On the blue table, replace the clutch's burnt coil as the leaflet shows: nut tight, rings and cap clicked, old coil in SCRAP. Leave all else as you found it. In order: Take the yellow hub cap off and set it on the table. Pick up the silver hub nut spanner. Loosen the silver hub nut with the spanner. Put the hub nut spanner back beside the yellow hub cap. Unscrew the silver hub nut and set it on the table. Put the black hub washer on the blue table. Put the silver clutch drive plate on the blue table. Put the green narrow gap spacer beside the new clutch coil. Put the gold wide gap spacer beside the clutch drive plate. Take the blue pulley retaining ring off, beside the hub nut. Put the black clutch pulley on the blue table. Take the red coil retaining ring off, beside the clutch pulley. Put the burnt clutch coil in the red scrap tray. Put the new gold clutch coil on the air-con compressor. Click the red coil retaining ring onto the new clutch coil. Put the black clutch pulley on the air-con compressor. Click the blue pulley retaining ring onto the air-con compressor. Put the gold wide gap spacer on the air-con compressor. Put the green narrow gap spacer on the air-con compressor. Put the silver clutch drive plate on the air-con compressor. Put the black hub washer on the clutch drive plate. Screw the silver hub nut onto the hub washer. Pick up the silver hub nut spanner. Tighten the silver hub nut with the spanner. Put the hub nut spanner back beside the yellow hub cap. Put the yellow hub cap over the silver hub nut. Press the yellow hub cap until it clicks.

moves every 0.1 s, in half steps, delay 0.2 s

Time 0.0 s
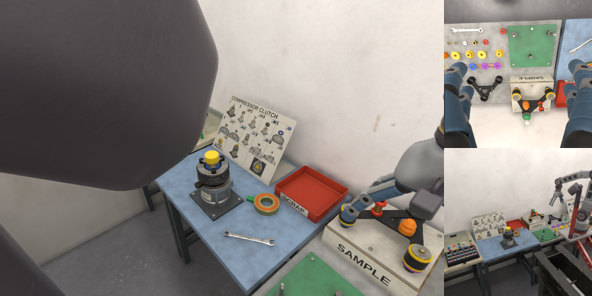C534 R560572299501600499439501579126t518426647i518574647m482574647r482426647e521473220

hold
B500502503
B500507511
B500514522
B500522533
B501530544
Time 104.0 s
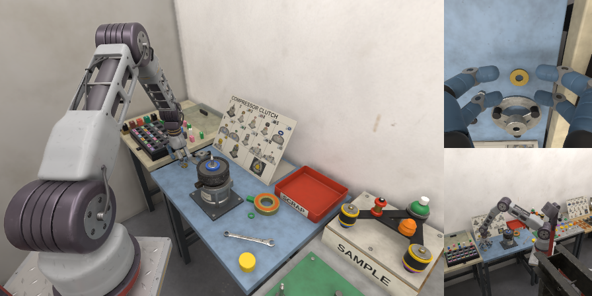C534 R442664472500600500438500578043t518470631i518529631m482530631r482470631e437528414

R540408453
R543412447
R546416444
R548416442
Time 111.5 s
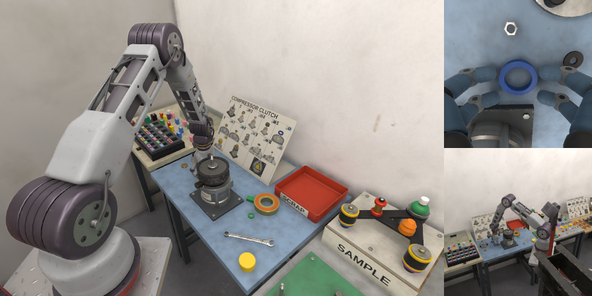C534 R474673454500600500579500562048t518468631i518532631m482532631r482468631e459528409

R500436500500480500500t500495507i500506507m500505507r500494507
R500428500500478500500t500492510i500509511m500508511r500492511
R500422500500476500500t500490512i500510512m500508511r500492511
R500420500500474500500t500490508i500510508m500510508r500490508
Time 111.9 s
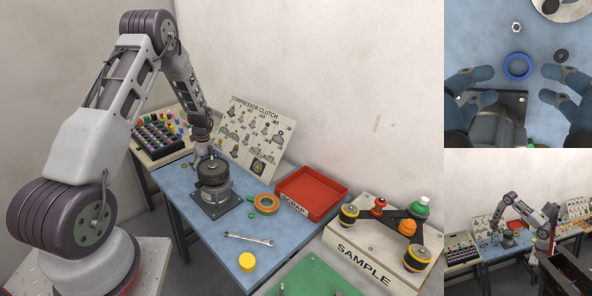C534 R474662454500600500572500570057t518464636i518537636m482536636r482463636e458521405

R500418500500474502500t500489504i500509504m500510504r500490504
R500418500500472502500t500489501i500510501m500511502r500489502
R500418500500470500500t500489500i500510500m500511500r500489500
R498418498500468500500t500490500i500511500m500511500r500489500
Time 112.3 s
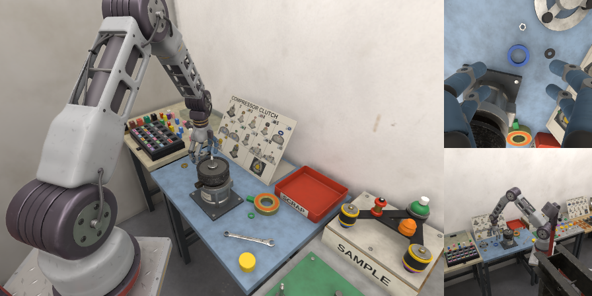C534 R474645454500600500557500582083t518450647i518550646m482549646r482451646e455510397

R501418494498466500500t500490500i500511500m500511500r500489500
R504420491498466500500t500490500i500511500m500511500r500489500
R506430481500466500500t501492500i500509500m500509500r500491500
R510440467500466500500
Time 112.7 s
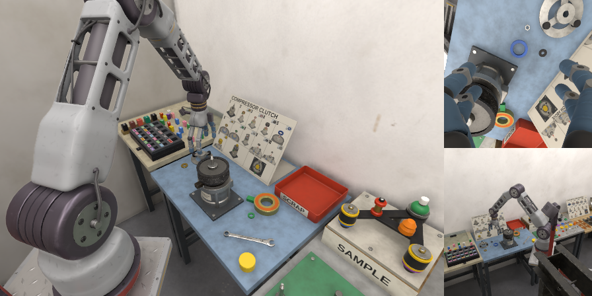C534 R474628454500600500536500593111t518436647i518563647m482563647r482436647e452501389

R515454454500464500500t500498500
R519464445500464500500
R521478433500464500500
R523488425500466500500
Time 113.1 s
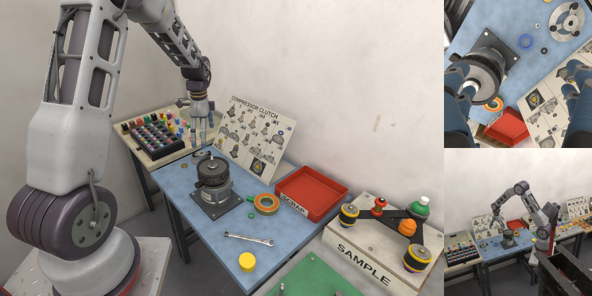C534 R477616446500600500511500599125t518430647i518571646m482571647r482429647e451493379

R525496423498466500500
R524500427498466500500
R520506437500466500500
R516510448500468500500
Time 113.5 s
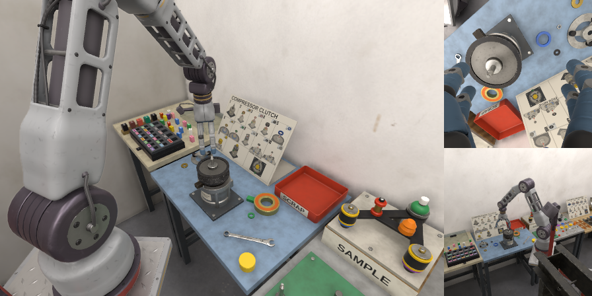C534 R482613431500600500486500599125t518429647i518571646m482571647r482429647e451486368

R513518464498470498500
R509528477498470498500
R504540489500472500500
R501550496500474500500
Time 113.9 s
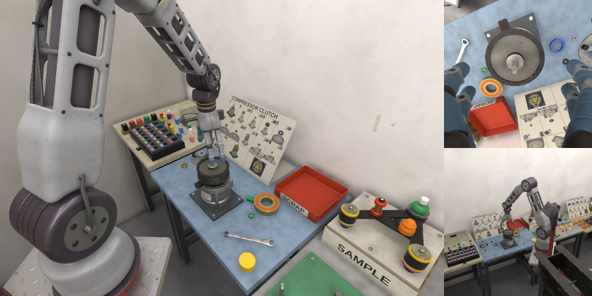C534 R485616421500600500463500593125t518429647i518571646m482571647r482429647e453484363

R500558500500476500500
R500558502500478500500
R500550502500480500500
R500538500500482500500
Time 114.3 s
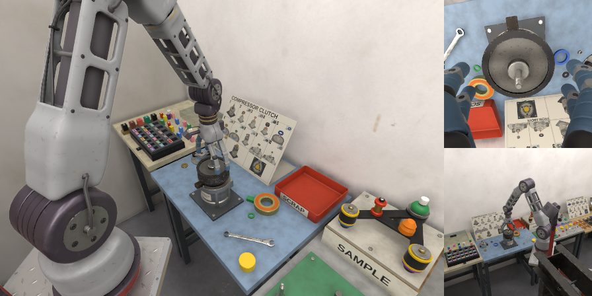C534 R485627420500600500446500584125t518429647i518571646m482571647r482429647e456488368

R500530500
R500522500
R500518500
R500516500t500503500i500498500m500498500r500502500
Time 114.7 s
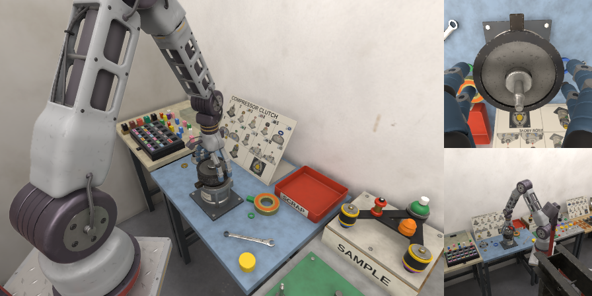C534 R485635420499600500438500579125t518429647i518571646m482571647r482429647e460492374

R500512500t500506500i500495500m500495500r500505500
R500506500i500495500m500495500r500505500
Rt500503500i500495500m500495500r500505500
Rt500502500i500495500m500495500r500505500
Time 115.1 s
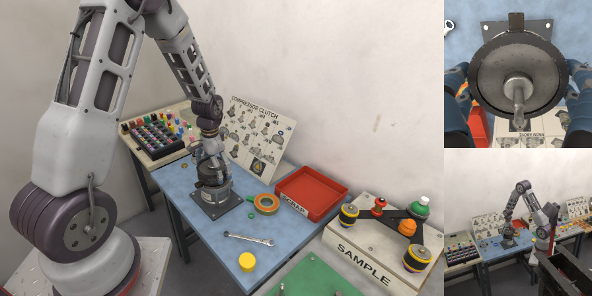C534 R485638420500600500438500579116t518434647i518567647m482567647r482433647e461494376

Ri500499500m500495500r500505500
Rt501500500i500499500m500499500r500501500
Rt500513503i500476503m500478503r500522503
Rt500529502i500453499m500454499r500545499
Rt500542499i500437491m500438491r500562491
hold
